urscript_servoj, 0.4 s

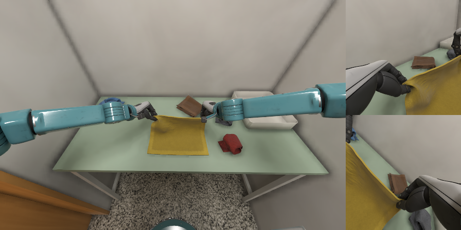R joints 103 46 -121 110 31 -50 96, 554 -196 909, 14 7 -99, 99 2 14, 0, tips 15 40 125, 22 51 126, 4 47 124. L joints 87 35 -104 94 38 -28 89, 575 47 910, 3 -48 -88, -97 18 -14, 0, tips 16 -41 125, 21 -53 126, 5 -46 125. Torso joints 309. Base. Head -5 46. Camera 148 -7 1366, 69 -6 -72, -9 -100 0
servoj([1.7934, 0.7946, -2.1205, 1.9227, 0.5390, -0.8739, 1.6764]) # right
rq_move(255) # right
set_thumb([0.015, 0.040, 0.125]) # right
set_index([0.022, 0.051, 0.126]) # right
set_middle([0.004, 0.047, 0.124]) # right
servoj([1.5155, 0.6111, -1.8125, 1.6460, 0.6614, -0.4843, 1.5497]) # left
rq_move(255) # left
set_thumb([0.016, -0.041, 0.125]) # left
set_index([0.021, -0.053, 0.126]) # left
set_middle([0.005, -0.046, 0.125]) # left
set_torso([0.309])
set_base([0.000, 0.000, 0.0000])
set_head([-0.0875, 0.8029])

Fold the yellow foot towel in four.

servoj([1.6940, 0.8604, -2.1219, 2.0942, 0.1976, -1.0265, 1.8662]) # right
set_thumb([0.019, 0.074, 0.108]) # right
set_index([0.018, 0.026, 0.114]) # right
set_middle([0.005, 0.040, 0.120]) # right
servoj([1.3105, 0.7071, -1.6569, 1.8251, 0.2460, -0.5966, 1.6832]) # left
set_thumb([0.020, -0.074, 0.108]) # left
set_index([0.019, -0.029, 0.114]) # left
set_middle([0.005, -0.035, 0.119]) # left
set_torso([0.308])
